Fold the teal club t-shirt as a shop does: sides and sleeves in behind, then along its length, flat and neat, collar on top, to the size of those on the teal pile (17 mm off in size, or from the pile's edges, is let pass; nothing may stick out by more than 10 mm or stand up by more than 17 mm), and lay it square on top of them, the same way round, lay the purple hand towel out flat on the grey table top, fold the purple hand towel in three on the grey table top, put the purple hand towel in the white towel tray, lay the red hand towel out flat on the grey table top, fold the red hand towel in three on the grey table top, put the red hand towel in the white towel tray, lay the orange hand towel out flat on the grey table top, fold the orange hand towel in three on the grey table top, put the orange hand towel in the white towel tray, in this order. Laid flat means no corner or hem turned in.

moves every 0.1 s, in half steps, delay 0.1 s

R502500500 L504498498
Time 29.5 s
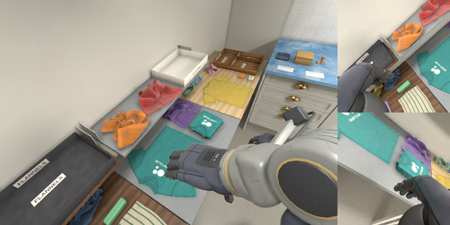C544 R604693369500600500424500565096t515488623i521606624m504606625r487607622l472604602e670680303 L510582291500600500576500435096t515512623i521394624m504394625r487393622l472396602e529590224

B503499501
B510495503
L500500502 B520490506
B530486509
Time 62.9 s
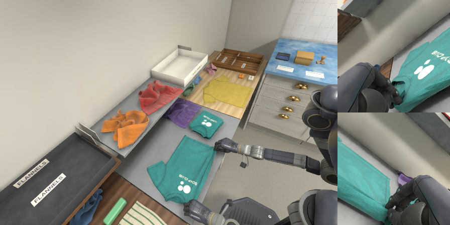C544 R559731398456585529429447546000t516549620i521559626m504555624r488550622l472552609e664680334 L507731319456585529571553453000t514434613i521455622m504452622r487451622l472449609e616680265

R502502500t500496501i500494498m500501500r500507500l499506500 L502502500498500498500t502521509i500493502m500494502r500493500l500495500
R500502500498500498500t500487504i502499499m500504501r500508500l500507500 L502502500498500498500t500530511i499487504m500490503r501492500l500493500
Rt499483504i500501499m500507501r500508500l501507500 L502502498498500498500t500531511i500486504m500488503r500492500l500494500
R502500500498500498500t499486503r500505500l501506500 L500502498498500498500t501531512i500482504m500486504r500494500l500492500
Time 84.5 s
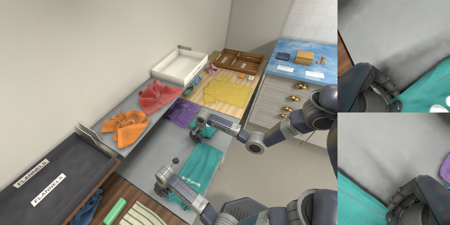C544 R532729414539588474426547549000t516543622i521558625m504557625r488553622l472555609e598681376 L482729338539588474574453451001t516459623i521443625m504443624r487448622l473446609e535679283

R488508508 L488508508
R490508508 L490508508
R490506508 L488506508
R490504508 L490504506
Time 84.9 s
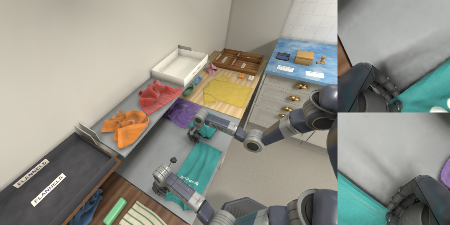C544 R528731416539588474426547549000t516543622i521558625m504557625r488553622l472555609e595679378 L478731340539588474574453451001t516459623i521443625m504443624r487448622l473446609e533677285

R494502504 L496502504
hold
hold
L502498498
hold
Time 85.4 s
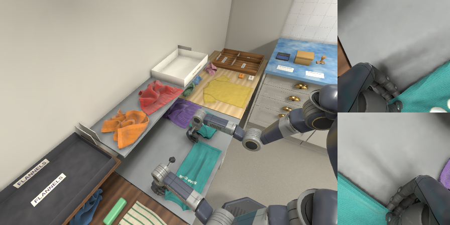C544 R528731416539588475426547549000t516543622i521558625m504557625r488553622l472555609e594678378 L478731341539588474574453451001t516459623i521443625m504443624r487448622l473446609e532677286

hold
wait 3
R504500500t500507498i499493498 L502500500t500490496m500503499r500499500l500499500
R502502500t500506498 L500502500t499497499i500504499m500501500r500496500l499496500
Rt500503499i500496498m500499499r500501500l500502500 L500502500t499505501i500499499m500498500r500493500l500494500
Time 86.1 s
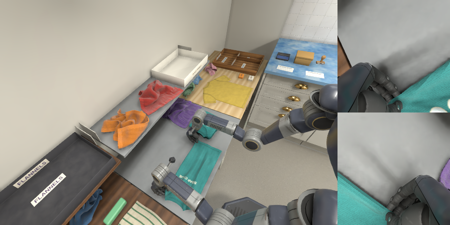C544 R528732416539588474426547549000t516543622i520558625m504556625r488553622l472555609e595679378 L477732341539588474574453451002t516459623i521443625m504443625r487445622l472443609e532676286

R500500500t499495501i500501499m500503500r500506500l500506500 Lt499509502i500495500m500495501r500491500l499492500
Rt499489502i500504500m500506501r500508500l500508500 Lt499510501i500494500m500494500r500493500l500493500
R502500500500500502500t499488502i500505501m500506501r500508500l500507500 Lt499508501r500495500l500494500
Rt499490501i500506501m500505500r500506500l501507500 L502498500502500502500i500497500m500497500r500497500l501496500
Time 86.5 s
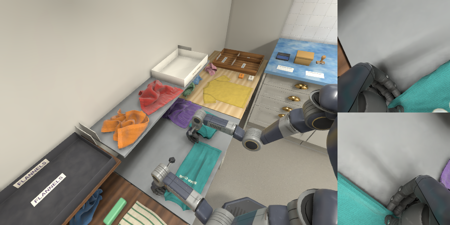C544 R528732417539589475426546549013t515534624i521561625m504562625r488561622l472562609e595678378 L477732341539588474574453451017t515469624i521437625m504437625r487437621l472436609e532676286

R502498500502500502500m500503500r500505500 Lt500504500i500496500m500497500r500496500l500496500
R502496498t500496500i500504500m500503500r500504500l500505500 L502498498502500502500i500497500
R502496498502500502500t500497500i500503500m500504500r500504500l500504500 L502496498t500503500i500497500m500497500r500496500l500496500
Rt500497500i500503500m500504500r500503500l500504500 L502496500502500502500t500503500i500498500m500497500
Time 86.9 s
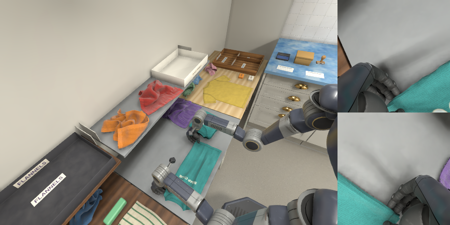C544 R528731417538589476425545549023t515528624i521566625m504566625r487567622l472569609e595679378 L477732341538589475574455451024t515473624i521434625m504434625r487433622l472431609e533677285

R502496500502500502500t500496500i500503500m500504500r500504500l500504500 L500496500502500504500t500503500i500497500m500496500r500497500l500497500
R500494500502500506500 L500494500502500506500l500498500
R498490502504500508500t500497500i500503500m500503500r500503500l500503500 L498490502504500506500t500503500i500497500m500497500r500497500l500497500
R496484504504500508500 L496484504506500506500
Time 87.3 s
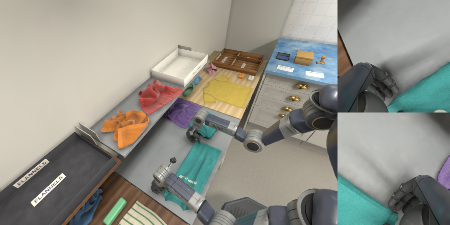C544 R527731417534591477424541550031t515524624i521569625m504570625r487571622l472573609e597680377 L477731341534591477576459450031t515476624i521430625m504430625r487430622l472428609e534678284

R494478504506500508500t500497500i500503500m500502500r500502500l500502500 L494478504506500508500t500503500i500497500m500498500r500497500l500497500
R494476504506500508500 L494476504504500508500
R498474502506500508500i500502500m500502500r500502500l500502500 L498474502504500508500t500502500m500498500l500498500
R502472500508500512500l500501500 L502472500508500512500r500499500
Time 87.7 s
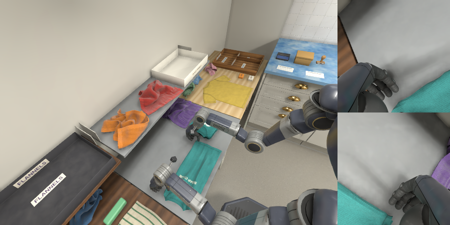C544 R525726418528594481422534552036t515521624i521572625m504572625r487573622l472575609e598681376 L475726342529594481578465448036t515478624i521428625m504428625r487427622l472425609e535679283

R506468496510500516500t500499500i500501500l500501500 L506468496512500518500t500502500i500499500r500499500l500499500
R510464494512500518500r500501500l500501500 L510462494512500520500
R512460494512500520500t500498500i500501500m500501500r500501500 L512460494512500518500i500498500m500499500r500499500l500499500
R512458492512500518500l500501500 L512458492512500518500i500499500r500499500
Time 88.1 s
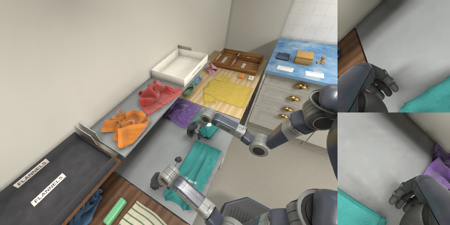C544 R526718418515598490418518554038t514520624i521573625m504574625r487574622l472576609e605685372 L476718342515598490582481446039t514480624i521426625m504426625r487426622l472424609e542684279

R512460492512500516500 L512460492512500518500
R508474494508500510500 L510474494
R504492498502500504500 L504490498502500502500
R502500500
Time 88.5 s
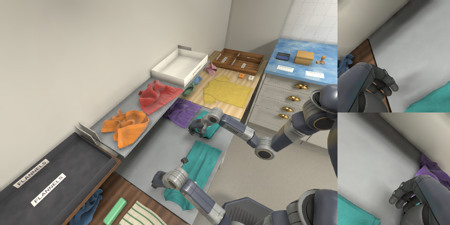C544 R527713417507600496417508555040t514519624i521574625m504574625r487575622l472576609e609687370 L477713341507600495583491445039t514480624i521426625m504426625r487425622l472424609e547686277

hold
R500498496500498500500 L506500500500502500500
R494498480500486502500 L530500504500514500500
R486498464500474502500 L552498510502526502500
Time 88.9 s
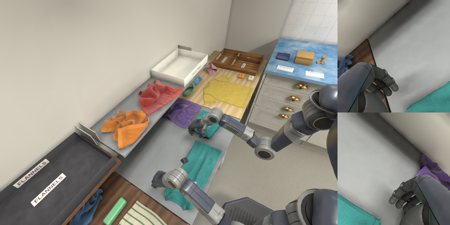C544 R526713415507600496414508551040t514519624i521574625m504574625r487575622l472576609e610687370 L479713342507600495581491442040t514480624i521426625m504426625r487425622l472424609e548686276

R482500460500470502500 L560498512502530502500
R480500460500468502500 L558500512502532500500
R480500460500468502500 L556502512502532500500
R480500462498470502500r500501500l500501500 L554502510502532500500t501501500l500499500
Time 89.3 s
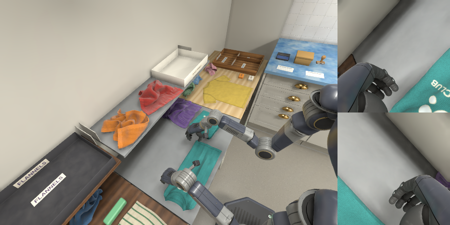C544 R521713405507600497404507527040t514519624i521574625m504574625r487575622l472576609e609687370 L493713345505600495562493422040t514480624i521426625m504426625r487425622l472424609e555689275

R482500464498470502500 L554500510502532500500e514504488
R484500464500468502500 L552500510502532500500
R486502464500468502500 L550502510502530500500
R486502466500468502500 L548500510502530500500
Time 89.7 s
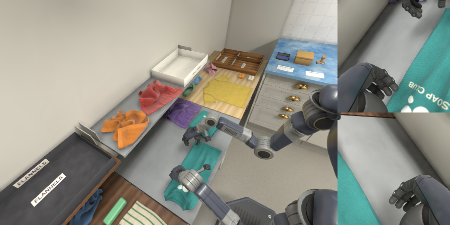C544 R517713397506600499400506503040t514519624i521574625m504574625r487575622l472577609e607687371 L504714347503600496542495409040t515481624i521426625m504426625r487425622l472423609e559690273

R486500470500470502500 L546502510502532500500
R486502470498470502500 L544502510502532500500
R486502470498468502500 L542502508502530500500
R488502472500468502500i500501500m500501500 L540502508502530500500i500499500m500499500r500499500
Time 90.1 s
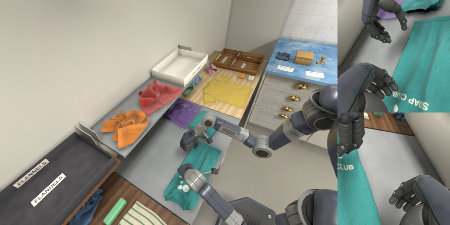C544 R514714391505600499402505478040t514519624i521574625m504574625r487575622l472577609e604685372 L513714349502600496519496402040t515481624i521426625m504426625r487425622l472423609e562691272

R490502474500470502500 L538504508502532500500
R490502476498470504500 L536504508502532500500
R490502478498470504500 L534504508500530500500
R490504478500470502500 L532502508500530500500
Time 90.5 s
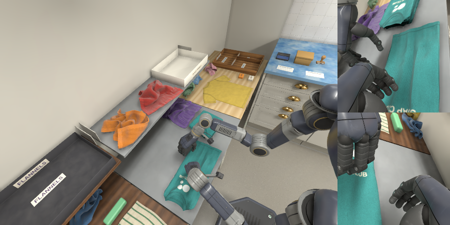C544 R512715386503600500409503459041t514519624i521575626m504575625r487575622l472577609e601683374 L520715351501600497498497400041t515481624i521425625m504425625r487424622l472423609e562691272

R490504478500468502500 L530502508502532500500
R494504480500468502500t501499500 L528504508502532500500
R494504482500470502500 L526506508502530500500
R494504484500470502500 L524504508502530500500
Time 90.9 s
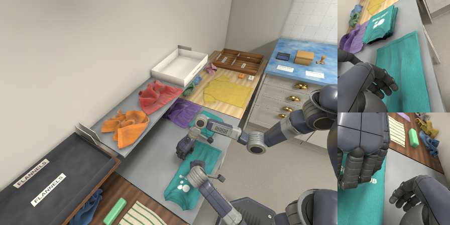C544 R509716382502600501421502438041t515519624i521575626m504575625r487575622l472577609e597681376 L526716353500600498474498403041t515481624i521425625m504425625r487424622l472423609e559690273

R494504484498468502500 L520504506502532500500
R496504486498468502500 L518506506502532500500
R496504488500470502500 L516506506502530500500
R496506490500472502500 L516506506502528500500
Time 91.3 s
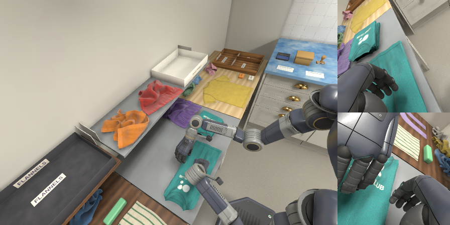C544 R508717379500600500438500421042t515518624i521575626m504575625r487575622l472577609e592677378 L530718355500600499452499412041t515481624i521425625m504425625r487424622l472423609e555689274

R498510490500482502500 L512508506502518500500
R498514490 L510514506
R498520492 L510520506
R498524492500500500500 L512526506
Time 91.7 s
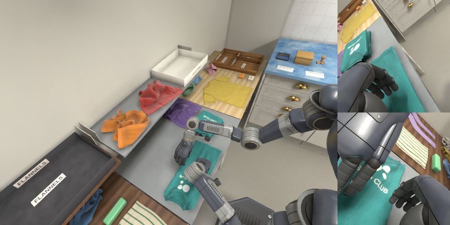C544 R507721377500600500445500417042t515518624i521575626m504575625r487575622l472577609e591676378 L532721356500600500445500417041t515481624i521425625m504425625r487424622l472423609e554689274

R500528494 L510528506
R500528494 L508530504
R500528496 L506528504
R500524498 L504524502
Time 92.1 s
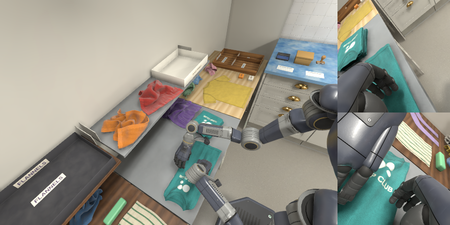C544 R506727376500600500445500416042t515518624i521575626m504575625r487575622l472577609e591676378 L533727358500600500445500417041t515481624i521425625m504425625r487424622l472423609e556689274

R502520498 L502522500
R502518498 L502518500
R502516498 L502516500
R502514500 L502516498
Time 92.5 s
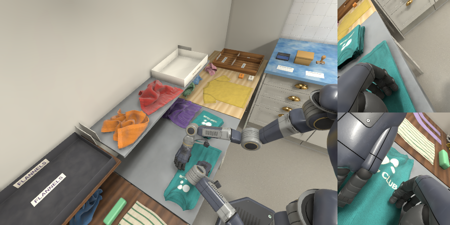C544 R506732376500600500445500417042t515518624i521575626m504575625r487575622l472577609e590676378 L533732358500600500445500417041t515481624i521425625m504425625r487424622l472423609e557690274

R502514500 L502514498
R502512500 L502512500
R502506500 L502508500
hold
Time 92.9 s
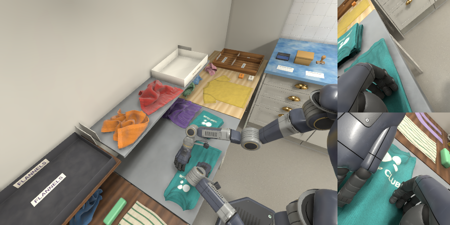C544 R506734376500600500445500416042t515518624i521575625m504575625r487575622l472577609e590676378 L533734358500600501445500416041t515481624i521425625m504425625r487424622l472423609e558690274

hold
Rt499500501 Lt500501500m500499501
R502504500
Rr500498500l500498500 L502506498r500502500l500502500
Rt500508499i500496500m500498500r500493500l500494500 Lt500492499i500503500m500501500r500505500l500505500
Rt501514497i500492499m500496499l500494500 Lt501485498i500507499m500503500
Rt501515496i500491498m500495499l500495500 Lt502480496i500510498m500504499
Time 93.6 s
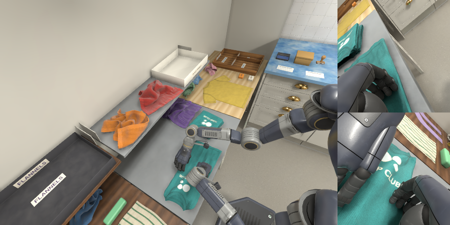C544 R506734376500600500445500417037t515521624i521573625m504574625r487571622l472573609e590675378 L533734358500600501445501416037t515478624i521426625m504426625r487428622l472426609e558690274

Rt500508499i500494499r500497500l500496500 Lt501486497m500505500r500503500l500503500
Rt500501500i500498500r500497500 Lt500495499i500504500r500504500l500504500
Rt499497502i500501501m500500501r500499500l501500500 L502502498498500500500t499503501i500500501r500505500l500505500
Rt499493502i500503501m500502501r500502500l501502500 Lt499505502m500501501
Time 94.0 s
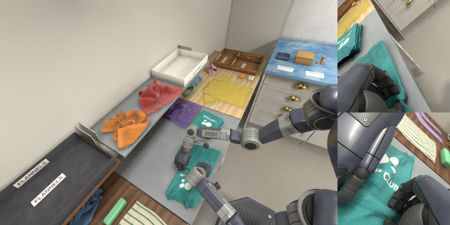C544 R506734376500600500445500417022t516532622i521567624m504570624r487567622l472569609e590675378 L533735358500600501445501417015t516463621i521435624m504431624r487432622l472430610e558690274

Rt499491502m500500501r500504500l500503500 Lt499506502i500499501m500500501r500501500l501501500
Rt499495501i500501501m500498501r500501500l500501500 L500504498t499508502i500498501m500501501r500498500l501497500
Rt500503500i500499500m500499500r500496500l500496500 Lt500502501i500499500m500499501r500502500l500501500
Rt501510498i500496499m500499499 Lt501495500i500502500m500500501
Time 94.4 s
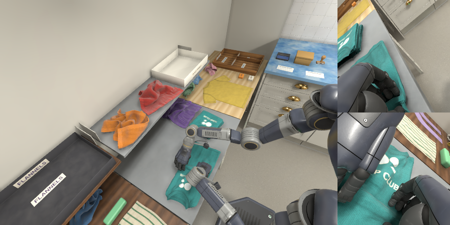C544 R506734376499600500445500417027t515526624i521568625m504569625r487568622l472570609e590675378 L533735358500600501445501417023t515471623i521434625m504432624r487434622l473431610e557690274

Rt501513497i500494499m500498499r500496500l500496500 Lt501495500l500503500
Rt501511497 Lt501495499
Rt501512496i500493498m500497499 Lt501492498i500505499m500503500r500502500l500503500
Rt501511497i500493498m500496500r500498500l500498500 Lt501491497i500505499
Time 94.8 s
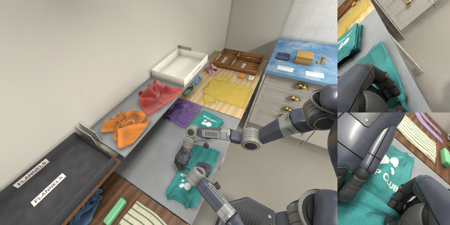C544 R506734376500600500445500417013t516538622i521564625m504567624r487564622l472566609e590675378 L533735358500600501445501417016t516465623i521436625m504433624r487436622l472434610e557690274

Rt501509497i500493498 Lt501488496i500507498m500504500r500502500
Rm500497500r500498500l500498500 Lt500490497i500506498m500503500r500502500l500502500
Rt501507498i500493498m500497499r500498500l500498500 Lt500492497i500506498m500503500r500502500
Rr500498500l500498500 Lm500503500r500502500
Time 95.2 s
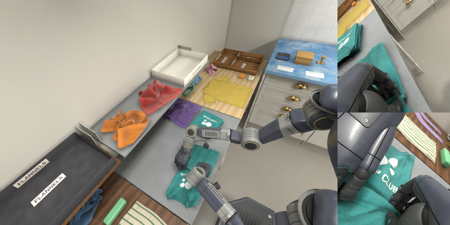C544 R506734376500600500445500417004t516543620i521562624m504564624r487562622l472564609e590675378 L533735358500600501445500417003t516456621i521440624m504437623r487439622l472437610e557690274

Ri499492498m500497499r500498500l500498500 Lt500493497i499507498r500502500l500501500
Rt501507497
Rl500499500 Lm500502500l500501500
Rt501508497m500497500r500499500 Lt501492497m500503500r500501500l500501500
Li500507498
Rr500499500l500499500
Rt501509497i500491498m500497499r500499500 Lr500501500l501501500
Li500508498
Rm500496499r500499500l500499500
Rt501510496i500490497r500498500 Lt501491497m500503500
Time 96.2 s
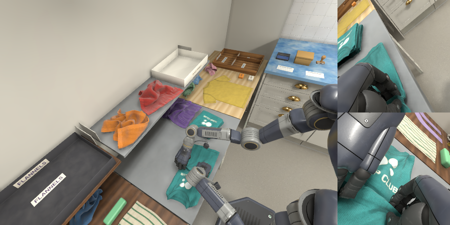C544 R506734376500600500445500417003t516543621i521561625m504562625r487558622l472560609e590675378 L533735358500600501445501417001t517456621i521441625m504439624r487442622l473440609e557690274

Rm500496499l500499500 Lr500501500l500501500
Lt501490496
Rl500499500 Li499509497m500503499r500502500l500502500
hold
Rm500496499
Rt501511496 Lt501490496
Ri499490497
Rr500499500l501499500
Ri499489496m501495498 L502502498m500503500
R504494500t501512495 L502494498
R504484500 L502486498t501489496
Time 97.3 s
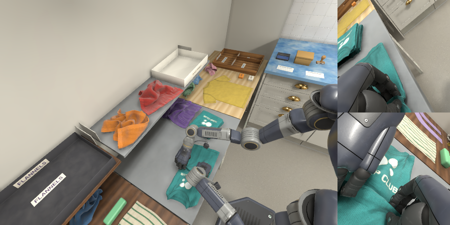C544 R506733376500600500445500417003t516543622i521560625m504561625r487556622l473558609e590676378 L533734358500600500445500417000t516456621i520442625m504441624r487444622l473442609e557690274

R502480500r500499500 L502478498m501503499r500501500
R502476498 L502476498
R502476498 L502476498i500510497l500501500
R502476500 L502476500
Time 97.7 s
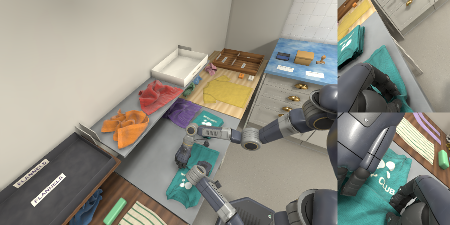C544 R506729376500600500445500417003t516543622i521560625m504561625r487556622l473558609e591676378 L533729358500600500445500417000t516456622i520441625m505441625r487445622l473442609e557690274

R502476500 L502478500m500504499r500501500
R500476500 L502478500t501488495
R502476500 L502476498
R502476500 L502476498i499510496l500501500
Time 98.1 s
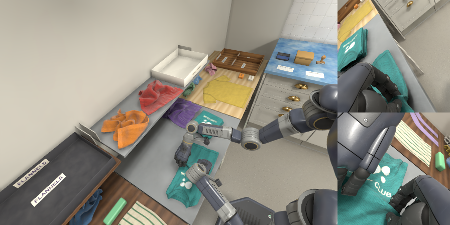C544 R506724376500600500445500417003t516543622i521560625m504561625r487556622l473558609e590676378 L533725358500600500445500417000t517456622i521442625m504441625r487445622l473443609e556689275

R502478500 L502478500
R502478500 L502480500
L502486498
R502496498
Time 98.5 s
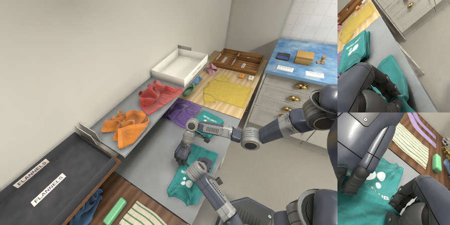C544 R506720376500600500445500417003t516543622i521560625m504561625r487556622l473558609e590676378 L533720358500600500445500417000t516456622i520442625m504441625r487445622l473444609e555689275

R502498498
L502500500
hold
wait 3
R502488500 L502488500
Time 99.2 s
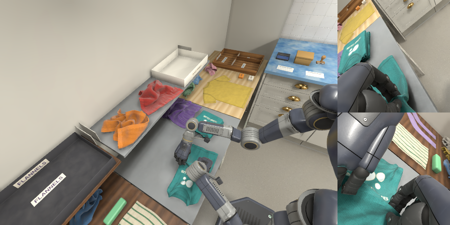C544 R506720376500600500445500417003t516543622i521560625m504561625r487556622l473558609e590675378 L533721358500600500445500417000t516456622i520442625m504441625r487445622l473444609e555689275

R500476502502500502500 L502476502502500502500
R500472502502500504500 L500472502502500504500e484496498
R500472502 L500472500
R502472502502500502500 L500472500502500502500
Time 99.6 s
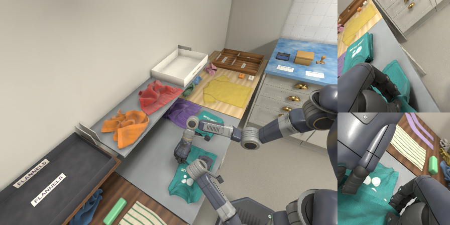C544 R505715376498600501445500416003t516543622i521560625m504561625r487556622l473558609e590675378 L533715358498600501445500417000t516456622i520442625m504441625r487445622l473444609e552688275

R500472502 L500472502502500502500
R500474500502500502500 L500472502502500504500
R500472502502500504500 L502472502
R502472502502500504500 L502474502502500502500
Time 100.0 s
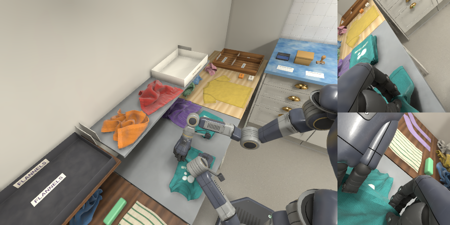C544 R505709377496600503445500417003t516543622i521560625m504561625r487556622l473558609e589675379 L533709359496600502445500417000t516456622i520442625m504441625r487445622l473444609e550687275

R502472502 L500472502502500502500
R500472502502500502500 L500472502502500504500
R500472502502500504500 L500472502
R500472500 L500474500502500502500
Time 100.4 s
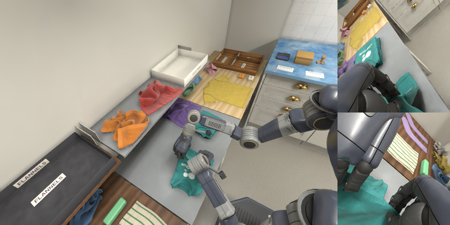C544 R505703378494600504445500417003t516543622i521560625m504561625r487556622l473558609e589674379 L532703359494600504445500417000t516456622i520442625m504441625r487445622l473444609e548686276

R500472500502500502500 L500474500502500502500
R500472500502500502500 L500472502502500504500
R500472502502500504500 L500472502
R500472502 L502474500502500502500
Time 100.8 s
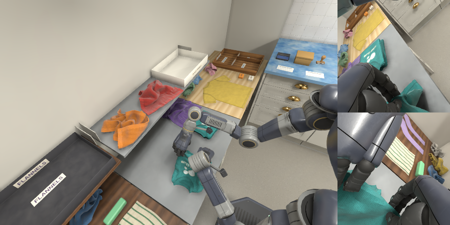C544 R504697378492600505445500417003t516543622i521560625m504561625r487556622l473558609e588673380 L532697360492600505445500417000t516456622i520442625m504441625r487445622l473444609e545685278

R502472502502500502500 L502472502502500502500
R502472500502500502500 L500472502502500504500
R500472502502500504500e490492496 L500472502
R500472502 L500472502502500502500
